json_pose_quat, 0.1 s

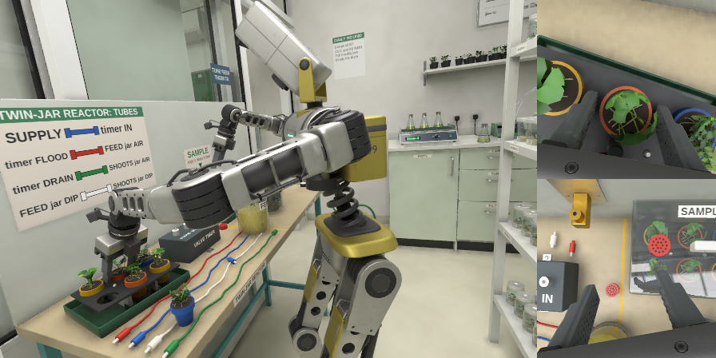R 347 -373 247, 41 -11 -91, -26 -97 0, 59. L 599 56 66, 35 -24 -91, -57 -82 0, 59. Base. Camera 268 776 408, -10 -97 -21, -99 13 -10
{"right": {"position": [0.347, -0.373, 0.247], "rotation": [0.026, 0.968, -0.127, 0.214], "gripper": 0.059}, "left": {"position": [0.599, 0.056, 0.066], "rotation": [0.064, 0.933, -0.289, 0.206], "gripper": 0.059}, "base": [0.000, 0.000, 0.000]}

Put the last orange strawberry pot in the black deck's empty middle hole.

{"right": {"position": [0.347, -0.373, 0.246]}, "left": {"position": [0.599, 0.056, 0.073], "gripper": 0.064}}
